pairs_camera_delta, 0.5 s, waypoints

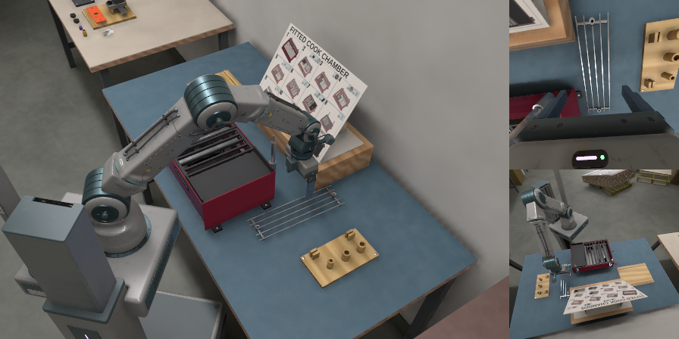R 138 34 1457, 1 68 74, 46 65 -60, 103. Base. Camera 1252, 0 -68 -74

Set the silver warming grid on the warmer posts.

position x=+0 y=+79 z=+73 rotation rx=-0.1 ry=+0.5 rz=+0.0 | base forward=+0 left=+0 turn_left=+0.0
